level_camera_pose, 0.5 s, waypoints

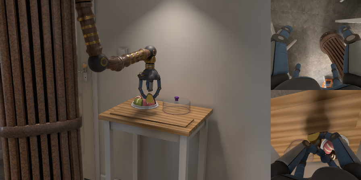R 92 548 1997, 0 100 -1, -12 1 99, 0, tips 0 27 140, 29 0 182, 0 35 125, -28 0 182. L -675 401 2104, 0 100 0, 94 0 35, 195, tips 0 110 179, 110 0 179, 0 -110 179, -110 0 179. Camera 670, 0 25 97, 100 0 0
R523637749500600499488501599000t500500500i500500500m500500500r500500500 L331600776500600500594500535195t500500500i500500500m500500500r500500500

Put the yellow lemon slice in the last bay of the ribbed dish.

R518637779500600500417500555000t500508483i490500496m500500507r510501496
